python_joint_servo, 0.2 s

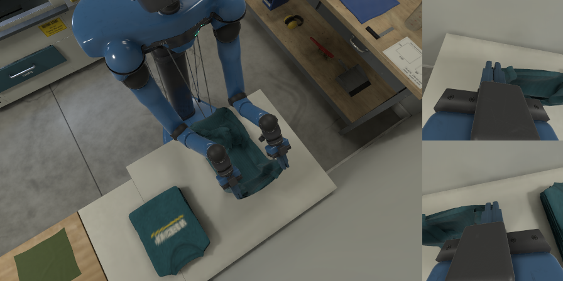R joints -16 26 110 -13 -84 11, 682 -90 216, 81 1 -59, 1 -100 0, 3. L joints -7 24 113 -6 -84 5, 682 161 215, 81 0 -59, 0 -100 0, 6. Torso joints 608. Base. Camera 686 -229 1243, -26 16 -95, 52 85 0
right.servo_j([-0.287, 0.460, 1.925, -0.227, -1.467, 0.187])
right.gripper.move(0.003)
left.servo_j([-0.129, 0.427, 1.977, -0.104, -1.466, 0.088])
left.gripper.move(0.006)
torso.move(0.608)
base.move(0.000, 0.000, 0.000)

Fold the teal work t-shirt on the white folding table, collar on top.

right.servo_j([-0.291, 0.453, 1.947, -0.231, -1.478, 0.186])
right.gripper.move(0.000)
left.servo_j([-0.131, 0.420, 2.000, -0.105, -1.477, 0.087])
left.gripper.move(0.001)
base.move(-0.015, 0.000, 0.000)
